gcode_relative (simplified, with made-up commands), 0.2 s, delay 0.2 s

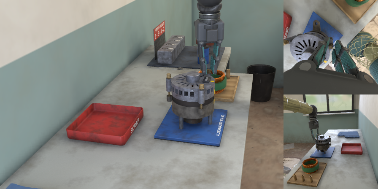R 685 -173 943, 0 0 -100, -100 1 0, 20. Camera 893 836 1318, 1 -91 -41, -100 2 -6

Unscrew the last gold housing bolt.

G91 G1 X0.0 Y0.0 Z0.0 A0.0 B0.0 C0.0 S0.0
